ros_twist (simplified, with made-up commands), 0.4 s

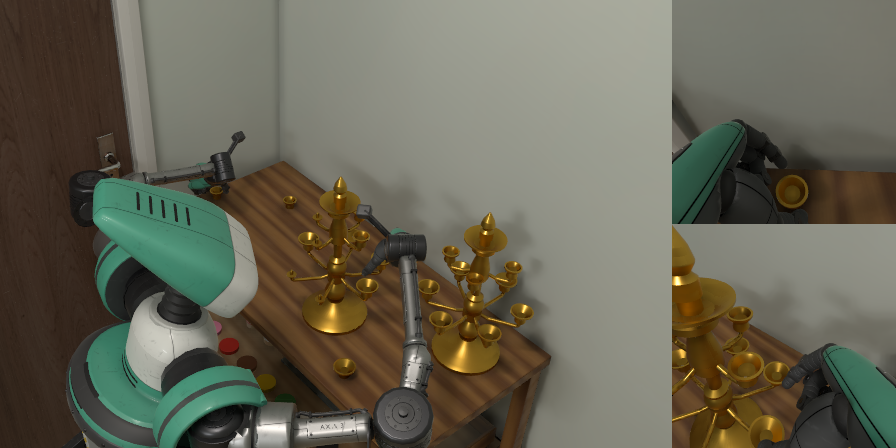R 523 80 225, -26 44 -86, 84 54 2, 38, tips 15 10 125, 15 83 126, 6 44 74, -10 40 66, -21 39 60. L 389 717 39, 40 31 -86, 59 -80 -2, 30, tips 15 -16 125, 15 -77 126, 6 -44 74, -10 -40 66, -22 -39 59. Base. Camera -166 -1066 1336, 36 71 -61, 90 -44 4

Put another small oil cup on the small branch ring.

right_twist: {linear: {x: 0.000, y: 0.000, z: 0.000}, angular: {x: 0.00, y: 0.00, z: 0.00}}
right_gripper: {position: 0.038}
right_thumb: {thumb_x: 0.000, thumb_y: 0.000, thumb_z: 0.000}
right_index: {index_x: 0.000, index_y: 0.000, index_z: 0.000}
right_middle: {middle_x: 0.000, middle_y: 0.000, middle_z: 0.000}
right_ring: {ring_x: 0.000, ring_y: 0.000, ring_z: 0.000}
right_little: {little_x: 0.000, little_y: 0.000, little_z: 0.000}
left_twist: {linear: {x: -0.001, y: 0.001, z: -0.028}, angular: {x: 0.00, y: 0.00, z: 0.00}}
left_gripper: {position: 0.020}
left_thumb: {thumb_x: 0.000, thumb_y: -0.017, thumb_z: 0.000}
left_index: {index_x: 0.000, index_y: 0.019, index_z: 0.000}
left_middle: {middle_x: 0.000, middle_y: 0.000, middle_z: 0.000}
left_ring: {ring_x: 0.000, ring_y: 0.000, ring_z: 0.000}
left_little: {little_x: 0.000, little_y: 0.000, little_z: 0.000}
cmd_vel: {linear: {x: 0.000, y: 0.000}, angular: {z: 0.000}}
